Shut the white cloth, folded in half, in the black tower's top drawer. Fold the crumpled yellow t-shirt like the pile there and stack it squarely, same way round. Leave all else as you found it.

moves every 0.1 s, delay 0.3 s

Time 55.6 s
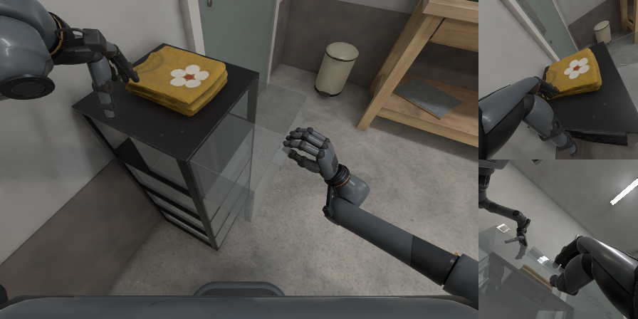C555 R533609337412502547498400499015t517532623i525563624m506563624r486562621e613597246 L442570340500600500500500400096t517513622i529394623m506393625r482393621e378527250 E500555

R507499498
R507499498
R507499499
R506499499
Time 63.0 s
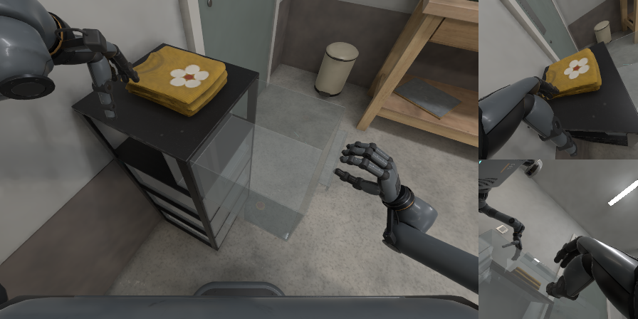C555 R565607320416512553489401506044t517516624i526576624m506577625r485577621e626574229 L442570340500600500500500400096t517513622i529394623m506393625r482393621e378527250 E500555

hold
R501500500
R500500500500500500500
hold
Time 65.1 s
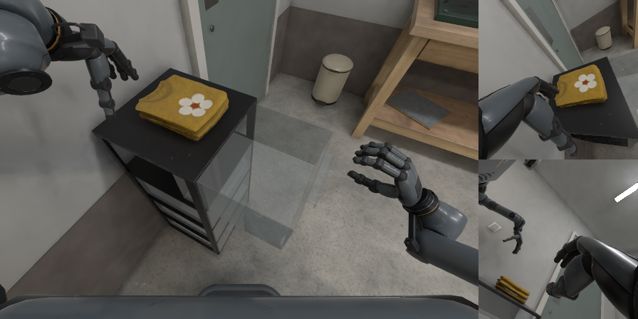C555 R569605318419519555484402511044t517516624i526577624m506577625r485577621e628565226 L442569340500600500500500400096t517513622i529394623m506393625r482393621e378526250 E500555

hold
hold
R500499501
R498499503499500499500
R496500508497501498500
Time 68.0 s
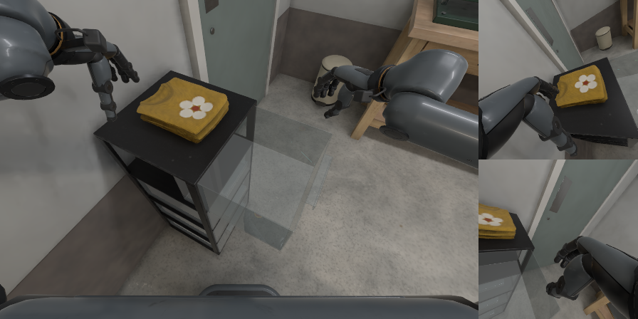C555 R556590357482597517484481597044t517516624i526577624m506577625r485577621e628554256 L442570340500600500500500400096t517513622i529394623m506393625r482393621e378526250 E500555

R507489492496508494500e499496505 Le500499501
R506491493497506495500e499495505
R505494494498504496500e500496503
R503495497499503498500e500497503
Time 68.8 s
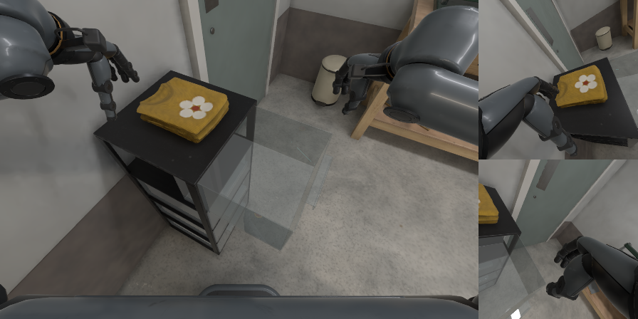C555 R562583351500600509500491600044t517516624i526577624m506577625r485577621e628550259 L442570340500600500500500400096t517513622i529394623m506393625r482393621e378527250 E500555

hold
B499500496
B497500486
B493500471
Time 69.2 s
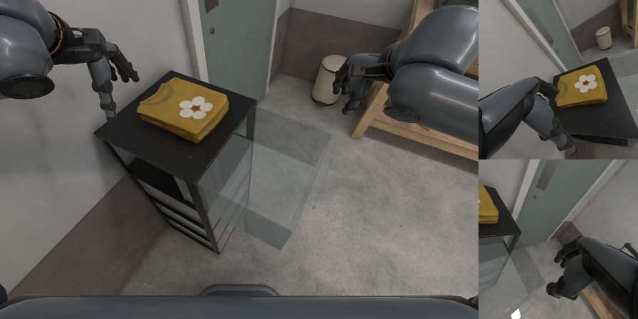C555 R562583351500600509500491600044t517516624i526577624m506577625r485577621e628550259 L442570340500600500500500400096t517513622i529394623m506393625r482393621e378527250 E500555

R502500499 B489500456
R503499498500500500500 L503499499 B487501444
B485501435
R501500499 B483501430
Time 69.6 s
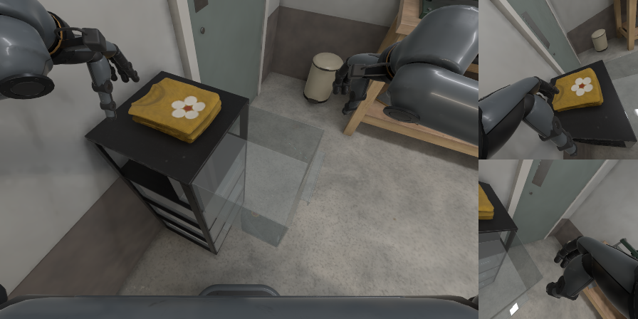C555 R562583351500600509500491600044t517516624i526577624m506577625r485577621e628550258 L442570340500600499500499400096t517513622i529394623m506393625r482393621e378527249 E500555

B482501427
B482501426
B482501427
B483501432
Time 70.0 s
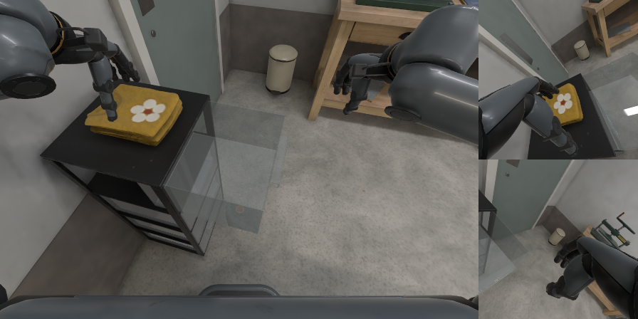C555 R562583351500600509500491600044t517516624i526577624m506577625r485577621e628550258 L442570340500600500500500400096t517513622i529394623m506393625r482393621e378527250 E500555

B486501440
B488501451
B491501464
R498500501 L498500500 B494500478
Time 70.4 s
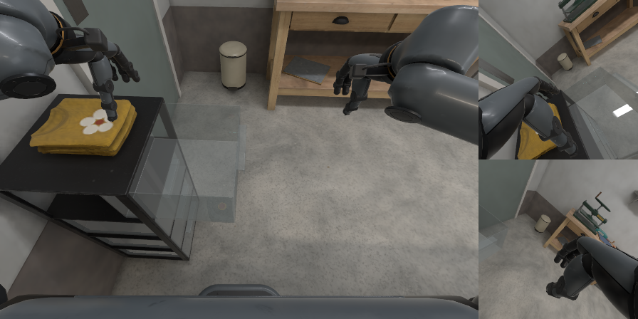C555 R562583351500600509500491600044t517516624i526577624m506577625r485577621e628550259 L442570341500600500500500400096t517513622i529394623m506393625r482393621e378527251 E500555

hold
R498500501 L498501500 B496500500
B489500501
B480500500
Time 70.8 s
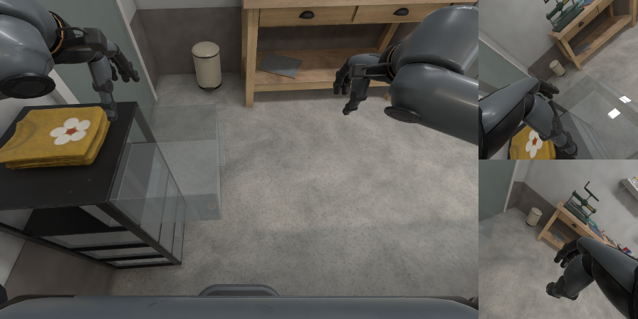C555 R562583351500600509500491600044t517516624i526577624m506577625r485577621e628550259 L442570340499600500500500400096t517513622i529394623m506393625r482393621e378527251 E500555

B472500500
B464500500
B457500500
B451500500
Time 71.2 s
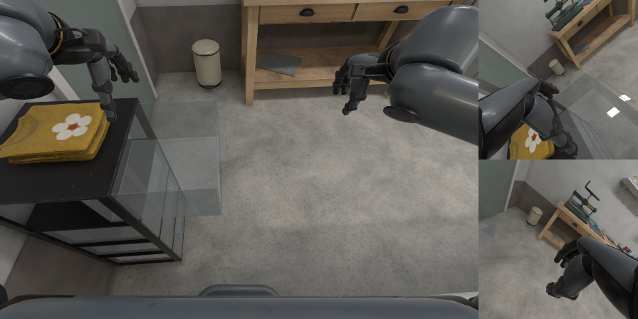C555 R562583350500600508500492600044t517516624i526577624m506577625r485577621e628550258 L442570340500600499500499400096t517513622i529394623m506393625r482393621e378527249 E500555

B446500500
B441500500
B436500500
B433500500
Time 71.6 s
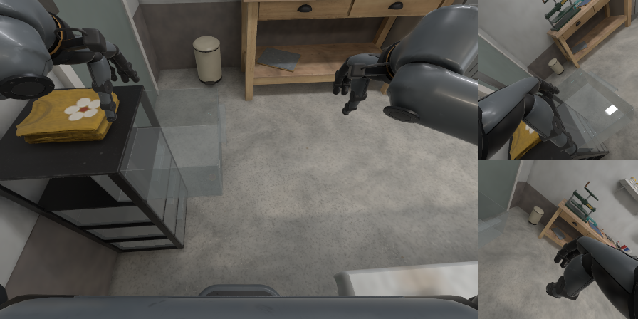C555 R562583351500600508500492600044t517516624i526577624m506577625r485577621e628550259 L442570340500600499500499400096t517513622i529394623m506393625r482393621e378527249 E500555

B431500500
B430500500
B430500500
B431500500
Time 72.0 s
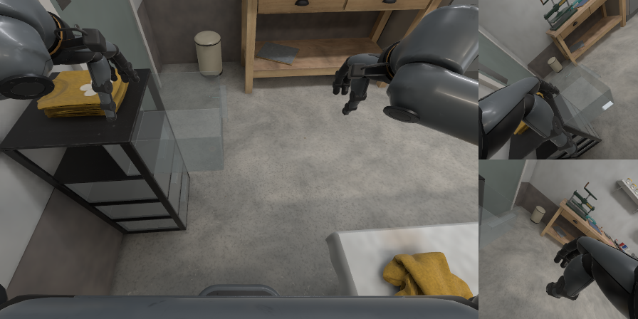C555 R562583351500600509500491600044t517516624i526577624m506577625r485577621e628550259 L442570340500600500500500400096t517513622i529394623m506393625r482393621e378527250 E500555

B432500500
B435500500
B439500500
B443500500
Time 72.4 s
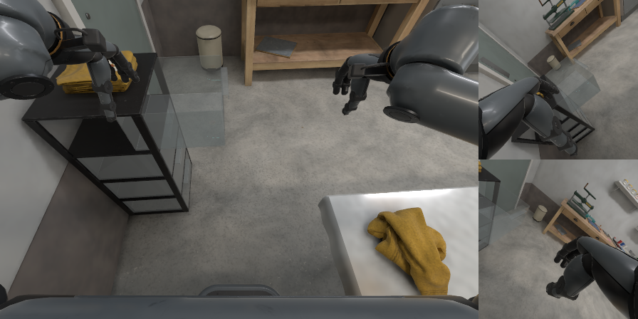C555 R562583351500600509500491600044t517516624i526577624m506577625r485577621e628550259 L442570340500600500500500400096t517513622i529394623m506393625r482393621e378527250 E500555

B449500500
B455500500
B462500500
B469500500
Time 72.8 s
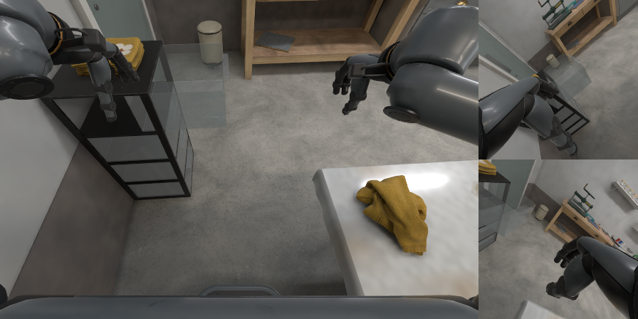C555 R562582351500600509500491600044t517516624i526577624m506577625r485577621e628550260 L442570340500600500500500400096t517513622i529394623m506393625r482393621e378527250 E500555

B477500500
B485500500
B493500500
B499500497
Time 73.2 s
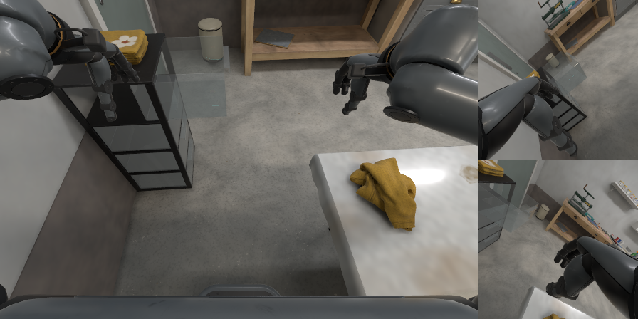C555 R562582351500600509500491600044t517516624i526577624m506577625r485577621e628550260 L442570340500600500500500400096t517513622i529394623m506393625r482393621e378527250 E500555

B501500491
B501500483
B501500475
L502499499 B502500468
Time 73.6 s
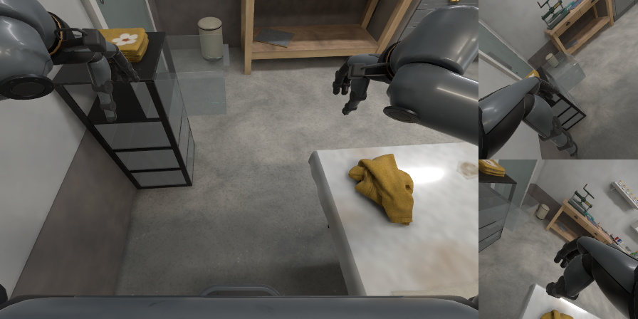C555 R562583351500600509500491600044t517516624i526577624m506577625r485577621e628550259 L442570340500600500500500400096t517513622i529394623m506393625r482393621e378527250 E500555

B502500461
R501500501 B502500455
B503500449
R501500499 B503500444
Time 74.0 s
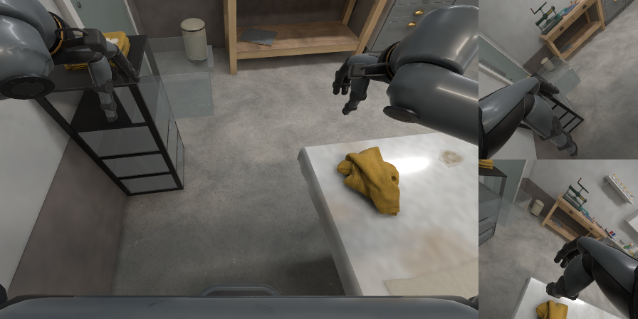C555 R562583351500600509500491600044t517516624i526577624m506577625r485577621e628550259 L442570340500600500500500400096t517513622i529394623m506393625r482393621e378527251 E500555

L501499500 B503500438
R501500499 B503500433
B504500429
B504500425
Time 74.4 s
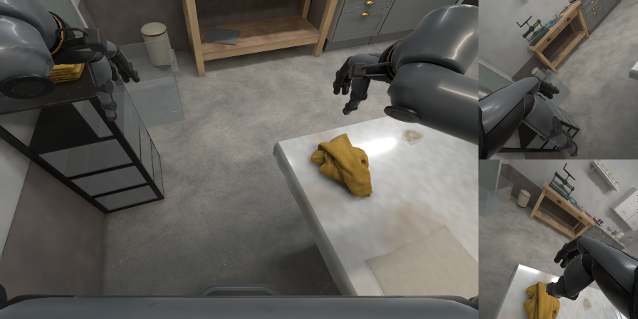C555 R562583351500600509500491600044t517516624i526577624m506577625r485577621e628550259 L442570340500600500500500400096t517513622i529394623m506393625r482393621e378527250 E500555

B504500422
B504500419
R501500499 L501500499 B504500417
B504500415
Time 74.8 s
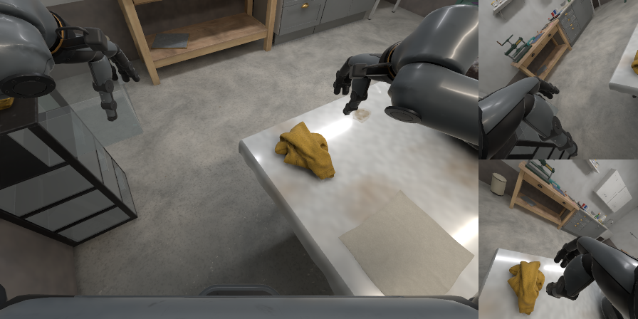C555 R562583350500600509500491600044t517516624i526577624m506577625r485577621e628550258 L442570340500600500500500400096t517513622i529394623m506393625r482393621e378527250 E500555

B504500415
B504500415
B504500416
B504500418
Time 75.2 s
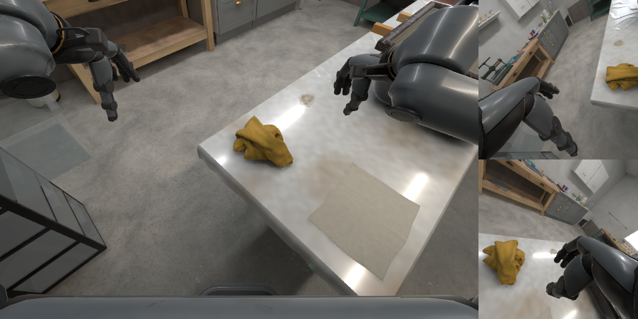C555 R562583350500600509500491600044t517516624i526577624m506577625r485577621e628550258 L442570340500600500500500400096t517513622i529394623m506393625r482393621e378527251 E500555

B504500420
B504500422
B504500426
B504500430
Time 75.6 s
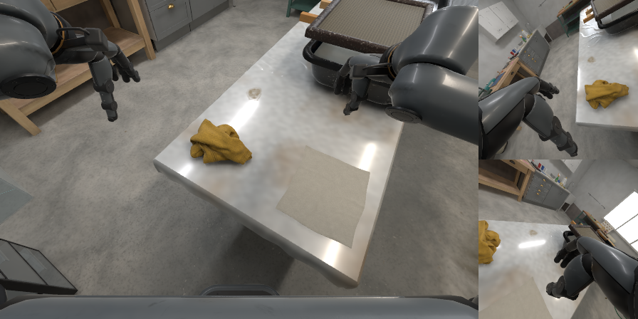C555 R562583350500600509500491600044t517516624i526577624m506577625r485577621e628550258 L442570340500600500500500400096t517513622i529394623m506393625r482393621e378527251 E500555

B504500435
R499500500 B503500440
B502500446
B502500452
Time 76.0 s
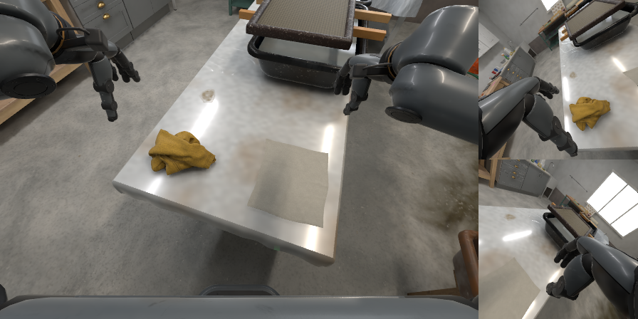C555 R562583350500600509500491600044t517516624i526577624m506577625r485577621e628550258 L442570340500600500500500400096t517513622i529394623m506393625r482393621e378527251 E500555

L499499499 B503500459
B502500465
R499500501 B502500472
L499500499 B501500479
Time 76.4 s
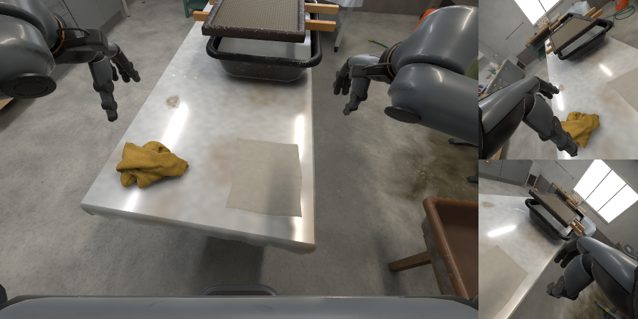C555 R562583351500600509500491600044t517516624i526577624m506577625r485577621e627550261 L442570340500600500500500400096t517513622i529394623m506393625r482393621e377527249 E500555

L499500499 B501500487
R499499500 L498500499
hold
R499500500
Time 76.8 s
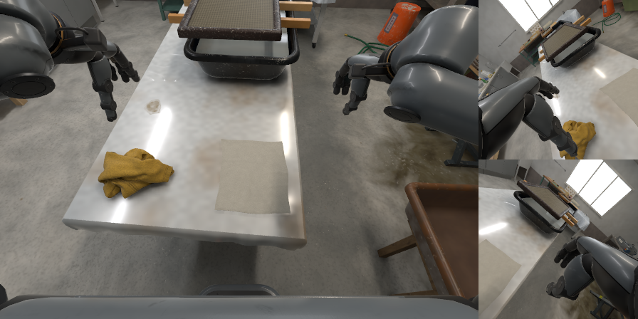C555 R562583351500600509500491600044t517516624i526577624m506577625r485577621e628550259 L442570340500600500500500400096t517513622i529394623m506393625r482393621e378527250 E500555

hold
L501500500
hold
hold
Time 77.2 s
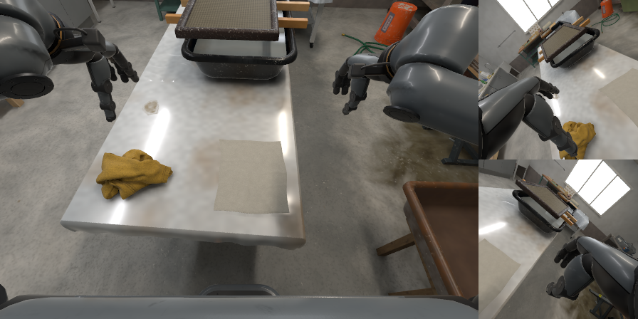C555 R562583351500600509500491600044t517516624i526577624m506577625r485577621e628550259 L442570340500600500500500400096t517513622i529394623m506393625r482393621e378526250 E500555

hold
R497504500t500499500i500502501m500502500r500501500 L504505501t500496501i500504501m500504500r500505500
R495509500 L510510503t500491502i499509501m500510500r501510500
R492514501499500500500 L515516505500501500500t500489501i499511501m500512500r501512500
R491518502r500501500 L518521506500502500500t500488501i499512500m500512500r501512500
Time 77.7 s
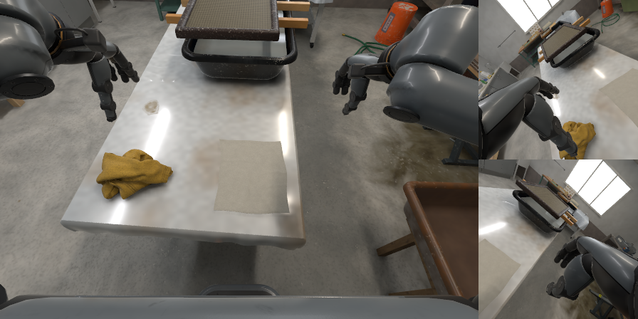C555 R562583351500600509500491600044t517516624i526577624m506577625r485577621e628551260 L442570340500600500500500400096t517513622i529394624m506393625r482393621e378528251 E500555

R489522502499499500500 L521526506t500489500i499512500m500512500r501512500
R488526501498499500500 L523528507500501500500t500489500i499512500m500512500r501512500
R488527501 L524529507500502500500t500489500i499512500m500512500r501512500
R488526502499499500500 L524530506500502500500t500490500i500505500m500505500r500505500
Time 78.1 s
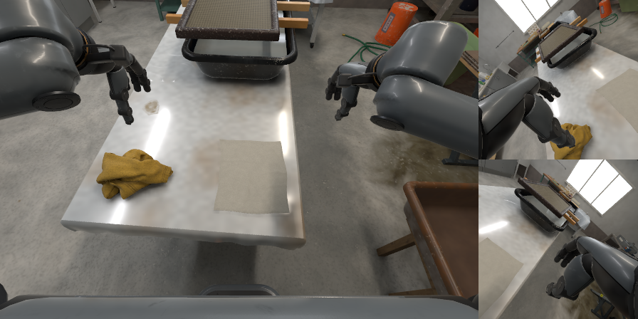C555 R558589351500600508500492600047t517516624i526579625m506578625r485578621e626557263 L449578342500600499499499400076t517500624i528408625m506407625r483407621e378539262 E500555

R488526501499499500500 L523531506501502500500t500496500i500504500m500505500r500505500
R489527501 L521531506501502500500t500497500i500502500m500503500
R490527501499500500500 L520532505i500503500m500502500
R489527501498499500500 L520532505500501500500t501486498i499509499m500504499
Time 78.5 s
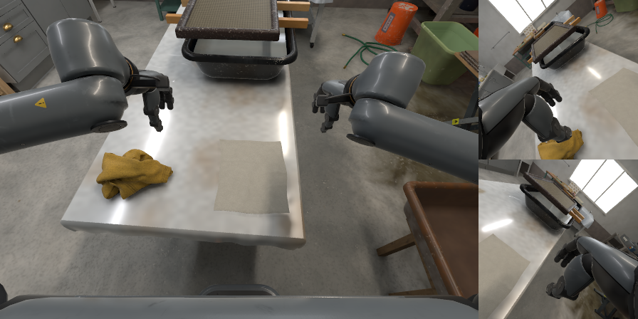C555 R552601351500600505498495600047t517516624i526579625m506579625r485579621e623565267 L459591345500600499496499400052t517487624i527420625m506418625r484419621e381553273 E500555

R490528501 L520532506500502500500t500498500i500501500m500501500
R490528501499499500500 L519532506t500501500i500498500e511519511
R491528501 L517532505501502500500
R491528501499500501500 L517532504501502499500
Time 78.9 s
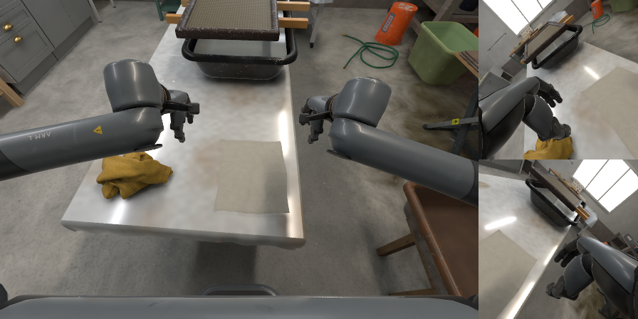C555 R548613352500600503497497600047t517516624i526579625m506579625r485579621e620573269 L468605348500600499494499400040t518481623i526426624m506422624r485421621e387564280 E500555

R491528501499500501500 L516533504500502499500
R492528501499499500500e492512503 L515533504
R492529501e492511503 L514534504501501500500
R493529501 L514534504501501500500
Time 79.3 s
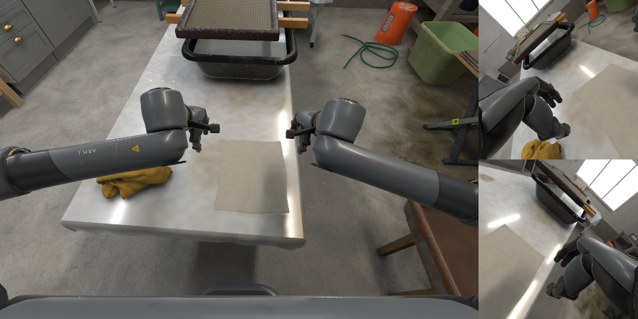C555 R544626352500600501497499600047t517516624i526579625m506579625r485579621e616580270 L476619351500600500491500400046t517484624i526422625m506422625r485421621e393573284 E500555

R493529501500500500500 L513534504
R493529501 L512535504
R493530500500499500500 L511536503500501500500e513515502
R494530500 L510536503e513514502
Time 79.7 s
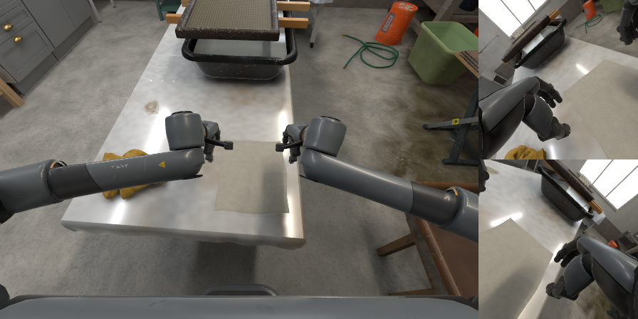C555 R540638353500600500496500600047t517516624i526579625m506579625r485579621e612586271 L482634353500600500490500401046t517485624i526422625m506422625r485421621e400581286 E500555

R495527501 L509532503e513514500
R496523501 L508528502e511513499
R497519500 L506521501501500499500e508509499
R498514500 L504515501
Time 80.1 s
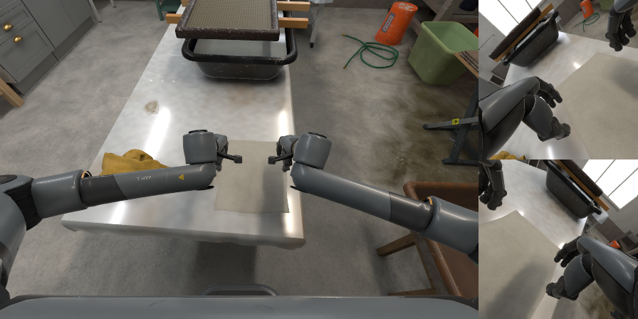C555 R537651353500600500495500600047t517516624i526579625m506579625r485579621e608592271 L487650354499600499489499401046t517485624i526422625m506422625r485421621e406588287 E500555

R499507500 L502508501
hold
hold
hold
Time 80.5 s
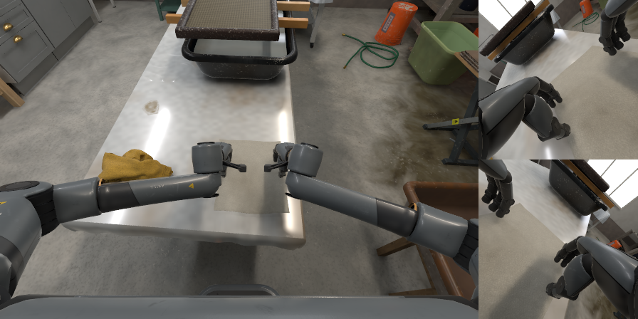C555 R536659353500600500495500600047t517516624i526579625m506579625r485579621e606595270 L489659355500600500489500401046t517485624i526422625m506422625r485421621e409591287 E500555

R500501500 L500501500
R500503500 L500504500
R500505499 L500506499
R500506500 L500506499
R500506500 L500505500
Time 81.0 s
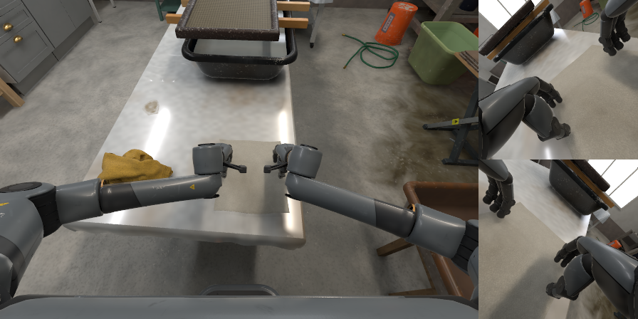C555 R536659353500600500495500600047t517516624i526579625m506579625r485579621e606595270 L489659355500600500489500401046t517485624i526422625m506422625r485421621e409591287 E500555

R500505500 L500505500
R500505500 L500505500
R500505500 L500505500
R500504500 L500505500
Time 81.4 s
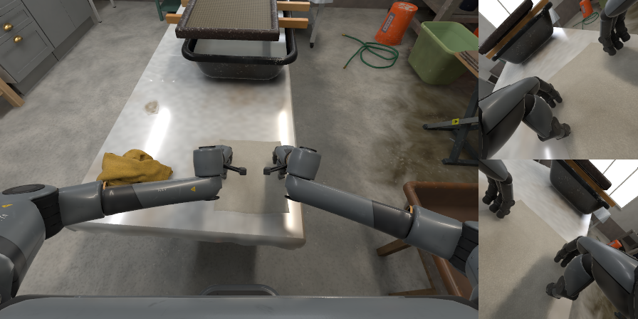C555 R536662353500600500495500600047t517516624i526579625m506579625r485579621e605596270 L489662355500600500489500401046t517485624i526422625m506422625r485421621e410593286 E500555

R500499500 L500500500
Lm500499500
hold
hold
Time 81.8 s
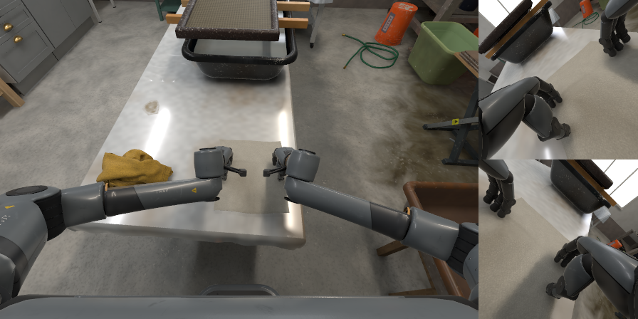C555 R536664353500600501495499600047t517516624i526579625m506579625r485579621e605596270 L489663355500600500489500401046t517485624i526422625m506422624r485421621e410593286 E500555

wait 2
L499500500
R500501500 L499501500
R500503500 L500503500
R500504500 L500504500
R500504500
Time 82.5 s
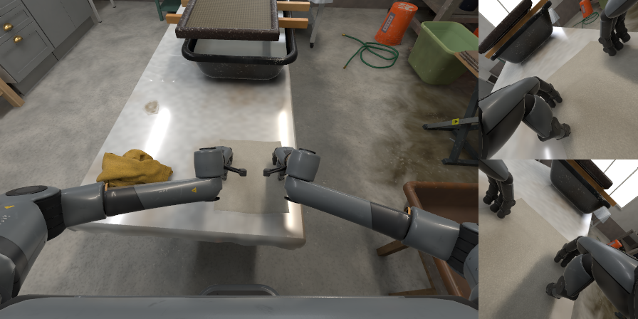C555 R536663353500600501495499600047t517516624i526579625m506579625r485579621e605596270 L489663355500600500489500401047t517485624i526422625m506422624r485421621e410593286 E500555

R500504500
Lm500499501
Lt499500500
Rt500499500
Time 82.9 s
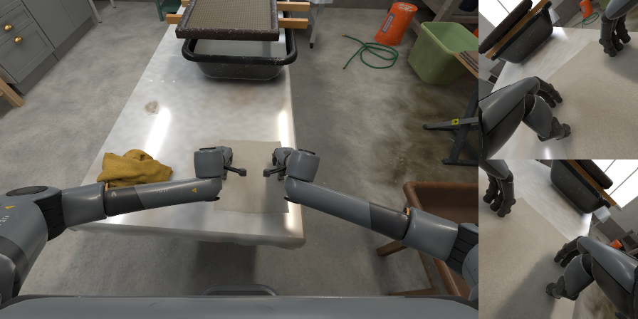C555 R536664354500600500495500600047t517515624i526579625m506578625r485579621e604597270 L489663356500600500489500401047t517485624i526422625m506422624r485421621e410593286 E500555

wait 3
R500502500 L500503499
R500500499499500500500m500500499 L500501500499501500500
R500500498498500500500 L500501501497501501500
R500500498497500500500 L500501501496500501500
R501502498 L500503500
R501504499m500500501 L500505500t501500500m500498501
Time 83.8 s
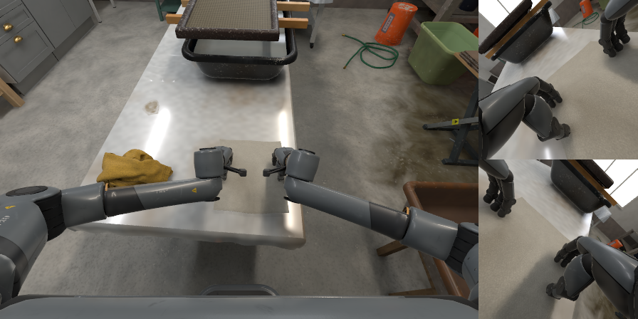C555 R536664353500600499495501600047t517515624i526579625m506578624r485579621e605596270 L489663355500600500488500401047t516485624i526422625m506422625r485421621e410593287 E500555

hold
Ri500499499
Ri500498499 Lm500497501
hold
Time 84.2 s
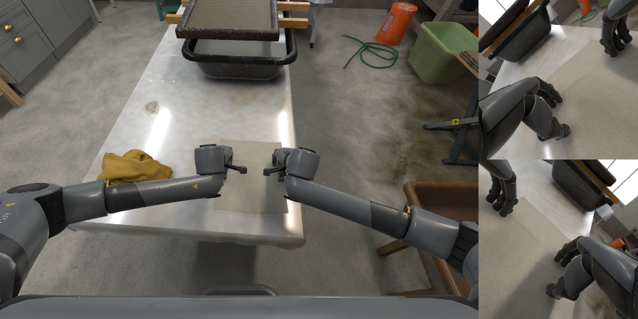C555 R536664353500600498495502600048t517515624i526579625m506578624r485579621e605596271 L489663356500600498488498401046t517485624i526422625m506423624r485421621e411593288 E500555

L499505499
R500505500i500501500 Lm500496501
Rm500501500
hold
R501505499i500500501
Rm500501501 Lm500496501
Ri500500501 Li500499501
Rm500501501
